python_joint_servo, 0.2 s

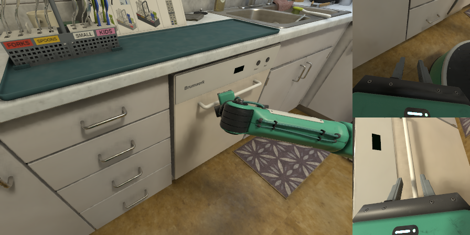R joints 73 48 -78 125 15 -91 -27, 636 -221 734, 88 -20 -43, -47 -28 -84, 42. L joints 25 92 -130 123 -87 -60 -40, 129 432 409, 72 -20 -66, -26 -97 1, 31. Torso joints 311. Base. Head -3 41. Camera 136 -4 1109, 75 -4 -66, -6 -100 0
right.servo_j([1.274, 0.835, -1.367, 2.188, 0.270, -1.586, -0.480])
right.gripper.move(0.042)
left.servo_j([0.436, 1.603, -2.272, 2.149, -1.512, -1.052, -0.699])
left.gripper.move(0.031)
torso.move(0.311)
base.move(0.000, 0.000, 0.000)
head.move(-0.057, 0.719)

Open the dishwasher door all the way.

right.servo_j([1.259, 0.828, -1.372, 2.113, 0.250, -1.517, -0.490])
left.servo_j([0.436, 1.602, -2.272, 2.148, -1.512, -1.053, -0.699])
